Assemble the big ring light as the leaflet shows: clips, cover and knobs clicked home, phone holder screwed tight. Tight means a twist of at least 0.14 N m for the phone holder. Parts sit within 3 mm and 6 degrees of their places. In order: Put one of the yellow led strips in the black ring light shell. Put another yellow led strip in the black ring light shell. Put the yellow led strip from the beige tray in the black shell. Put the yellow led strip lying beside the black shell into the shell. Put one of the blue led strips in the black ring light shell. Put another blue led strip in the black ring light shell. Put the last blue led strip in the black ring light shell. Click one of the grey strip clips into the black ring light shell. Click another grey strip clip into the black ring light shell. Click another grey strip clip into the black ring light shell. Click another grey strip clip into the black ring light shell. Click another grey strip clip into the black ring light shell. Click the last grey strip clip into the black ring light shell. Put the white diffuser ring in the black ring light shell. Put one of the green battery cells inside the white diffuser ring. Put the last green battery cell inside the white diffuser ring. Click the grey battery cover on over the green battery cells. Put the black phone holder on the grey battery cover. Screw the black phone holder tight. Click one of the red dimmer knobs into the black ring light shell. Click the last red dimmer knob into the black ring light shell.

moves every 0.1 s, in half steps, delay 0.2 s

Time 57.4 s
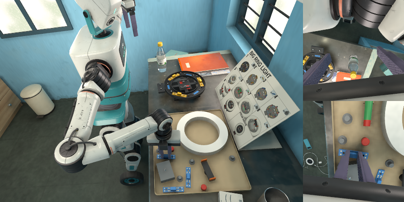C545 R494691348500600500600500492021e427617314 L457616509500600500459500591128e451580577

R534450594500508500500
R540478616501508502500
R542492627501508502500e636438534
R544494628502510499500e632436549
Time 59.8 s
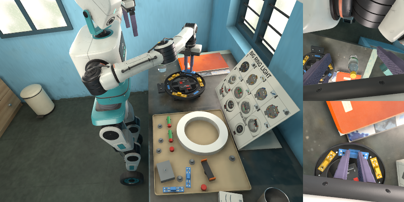C545 R538678483500600500591500459021e503602417 L457616509500600500459500591128e451580577

hold
hold
R502510499500502500500
R503520498
R502522499
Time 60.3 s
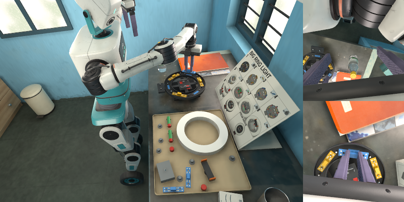C545 R539678483501600500591500459021e503602417 L457616509500600500459500591128e451580577

R501520502
R500516500
R500514500
hold
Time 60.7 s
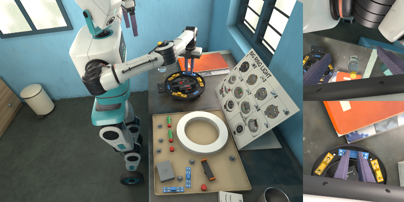C545 R539683482500600500591500459021e503604417 L457616509500600500459500591128e451580577

hold
hold
R500502500498500501514
R500502500498500501505
hold
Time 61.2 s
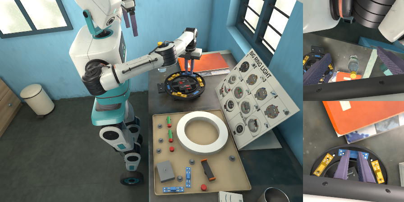C545 R539684482500600500591500459021e503605417 L457616509500600500459500591128e451580577

hold
hold
hold
hold
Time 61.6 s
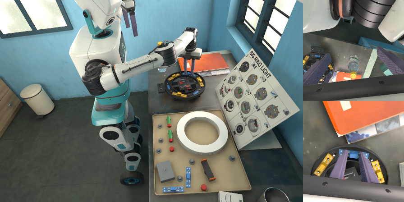C545 R539684482500600499591500459026e503605418 L457616509500600500459500591128e451580577

hold
R500484500
R500468497
R496462488
R493466473
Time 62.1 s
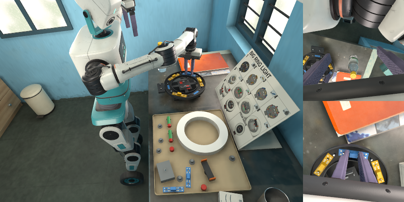C545 R539683482500600499591500459026e503605418 L457616509500600500459500591128e451580577

R485480437498498501500e514468429
R477492404497494502500e515466399
R472502383497492502500e509472381
R469506375495490503500
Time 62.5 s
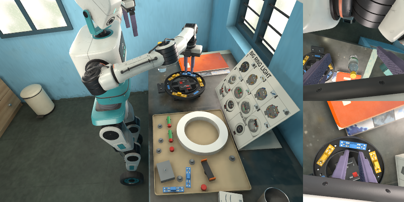C545 R537676475500600499591499459026e505599409 L457616509500600500459500591128e451580577

R468508374495490503500
R468508371493490505500
R468508371493490505500
R468510371493492505504
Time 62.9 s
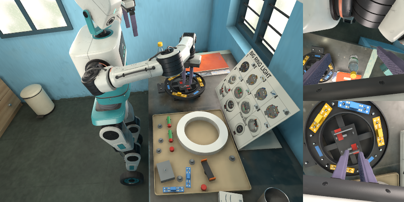C545 R531677449500600497594499466026e505594382 L457616509500600500459500591128e451580577

R470510370495492503500e456496396
R469508368494490502500e447494400
R467508369492490503500
R468508371492490503500
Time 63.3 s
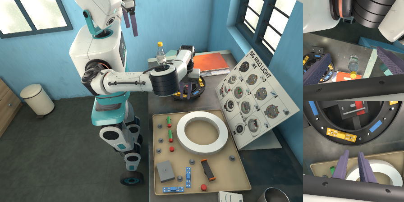C545 R524679421498600493596500472026e498593358 L457616509500600500459500591128e451580577

R470508370494490502497
R470508370494492502500
R468508371492492503500
R470508370492490503508e405522435
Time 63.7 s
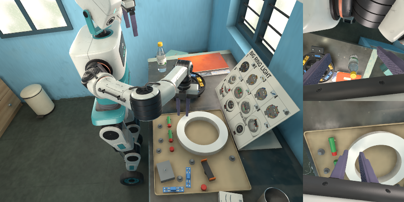C545 R518680392499599490598499480030e482595336 L457616509500600500459500591128e451580577

R470510370494490502500
R470508370494490502500
R467508369492490503500
R470508370491492501500
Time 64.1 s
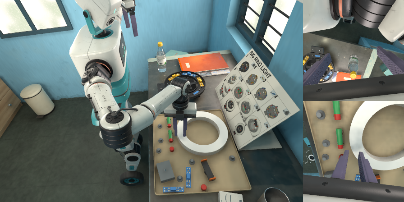C545 R511682364499599486599499486027e461601321 L457616509500600500459500591128e451580577

R470508370493492500500
R470508370493490500500
R472512380492492503500
R476516397494494502500e448528502
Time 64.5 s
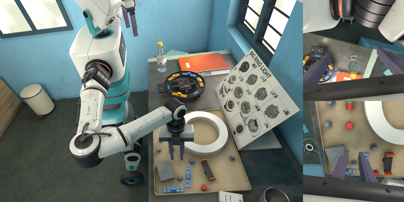C545 R504684336499598482600499493028e438612314 L457616509500600500459500591128e451580577

R484520425496494501500e465522502
R489522454e482514503
R496514476496500501500
R500504493
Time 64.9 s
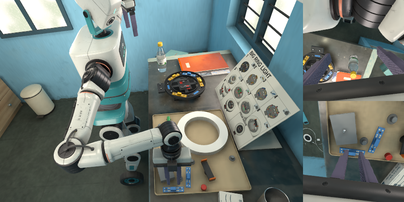C545 R499687315500598480600500499028e426619314 L457616509500600500459500591128e451580577

hold
hold
R501512502
R500522503
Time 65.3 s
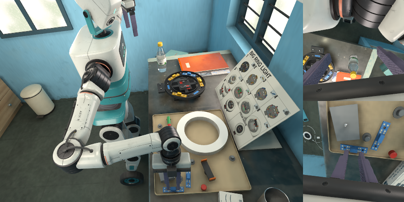C545 R499689312500598478600500499028e425619314 L457616509500600500459500591128e451580577

R498524501
R500520500
R500512500
hold
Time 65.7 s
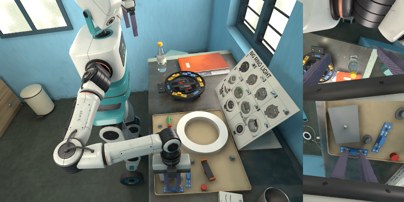C545 R499693312500598478600500499028e425619314 L457616509500600500459500591128e451580577

hold
R500500500500500500472
hold
hold
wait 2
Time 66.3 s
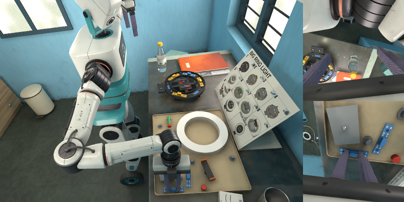C545 R499694312500598478600500499028e426619314 L457616509500600500459500591128e451580577

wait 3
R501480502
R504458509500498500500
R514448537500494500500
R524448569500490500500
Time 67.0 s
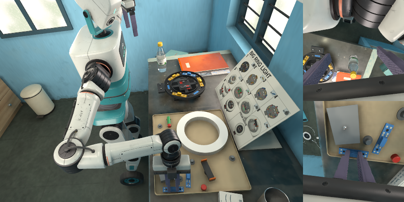C545 R499693312500598478600500499021e426619314 L457616509500600500459500591128e451580577

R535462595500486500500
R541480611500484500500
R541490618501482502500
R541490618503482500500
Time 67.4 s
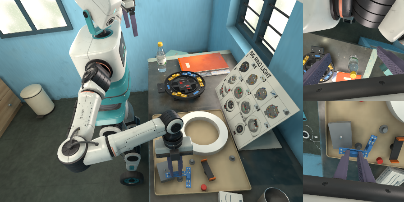C545 R504682326502597478600500506022e433615314 L457616509500600500459500591128e451580577

R542490619502484499500e600450528
R542492619502484499500
R544490618503482500500
R542492619503482500500
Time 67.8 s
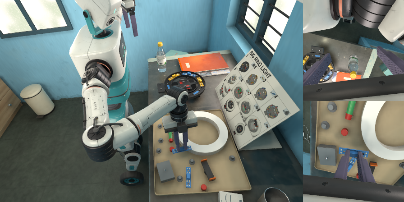C545 R512680352504597478598500519021e454605318 L457616509500600500459500591128e451580577

R544492618502482499500
R545492620502482499500e591472578
R543490621502484499500e584476585
R542490619502484499500e573478590
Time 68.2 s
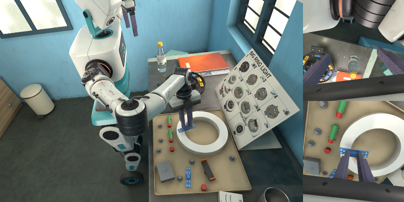C545 R522678378507597478595501532021e477597331 L457616509500600500459500591128e451580577

R544492618502482499500
R544490618502482499500
R541490618502482499500
R542492615502482499500
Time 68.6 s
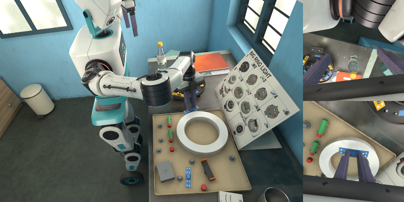C545 R531676405509597479590501544021e494592352 L457616509500600500459500591128e451580577

R540496606502484499500
R535502592502486499500
R525510563
R515516536500496497500
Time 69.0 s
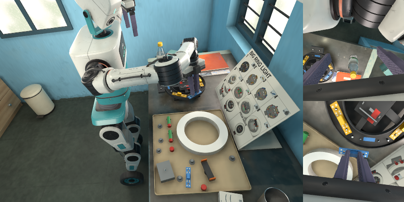C545 R539675430511598481584501555021e504593375 L457616509500600500459500591128e451580577

R509512516
R503504505502498499500
R502500499
hold
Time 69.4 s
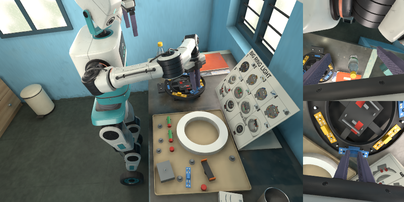C545 R543677440513597481581501558021e506596385 L457616509500600500459500591128e451580577

hold
hold
R500510497
R500520497
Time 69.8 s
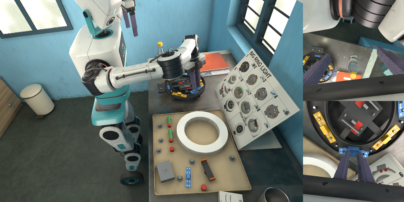C545 R543677440513598482581500559021e506596384 L457616509500600500459500591128e451580577

R499522498
R500518500
R500516500
R500514500
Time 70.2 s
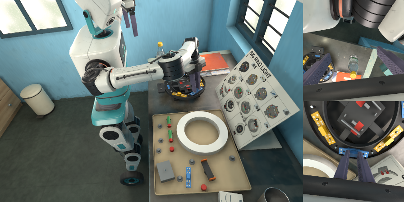C545 R543681440513598482581500559021e506598384 L457616509500600500459500591128e451580577

R500508500
hold
hold
R500500500500500500515
R500500500500500500505
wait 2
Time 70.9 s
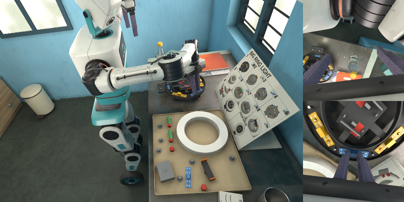C545 R543683440513598482581500559021e506599385 L457616509500600500459500591128e451580577

hold
hold
hold
hold
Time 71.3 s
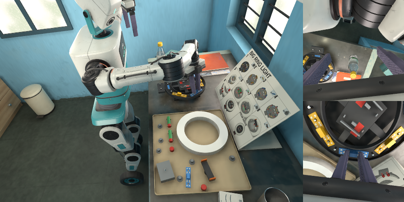C545 R543683440513598482581500559026e506599385 L457616509500600500459500591128e451580577

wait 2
R500486500
R500470497e496478498
R498464490500502500500
R492468474500506500500
R485482444503526500500
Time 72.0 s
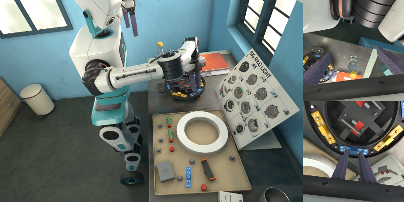C545 R543679439513598482581500559026e506597384 L457616509500600500459500591128e451580577

R479494414504546502500
R474504401505558504500
R472510400505560504500
R472510400507560503500
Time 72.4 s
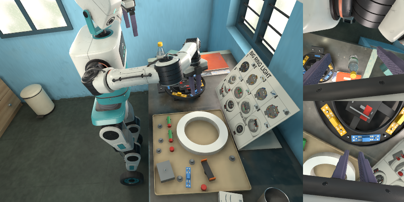C545 R540676425508598482593499537026e503594373 L457616509500600500459500591128e451580577

R473510399506560501504e459500417
R473510399506560501500
R474510401506560501500
R474510401504562499500
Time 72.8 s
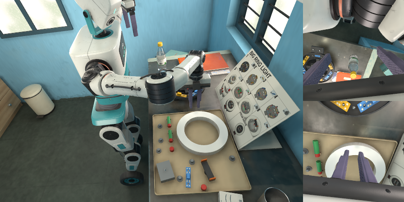C545 R534678403499599485600499492026e496594354 L457616509500600500459500591128e451580577

R474510401503560498497
R476510400503560498500
R476510400503560498508
R476510400503560498500
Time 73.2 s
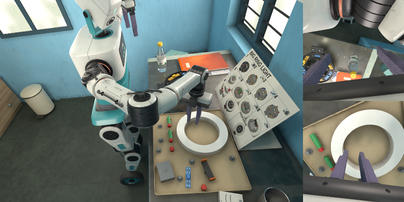C545 R528680381495599491585500448030e482597336 L457616509500600500459500591128e451580577

R476512400502560496500e426516454
R477510401502560496500
R477510401502560496500
R478510398499560496500
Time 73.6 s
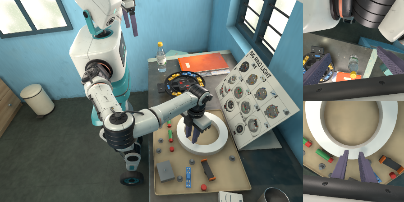C545 R523682359495600497552500415028e466602323 L457616509500600500459500591128e451580577

R479512400499558496500
R479514404499556496500
R481518413499552496500
R485522437499536496500
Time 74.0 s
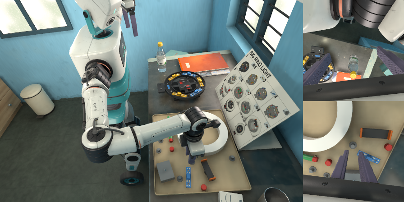C545 R518685337498600500509501400028e450608316 L457616509500600500459500591128e451580577

R492522461499518498500
R496514483
hold
R500500500
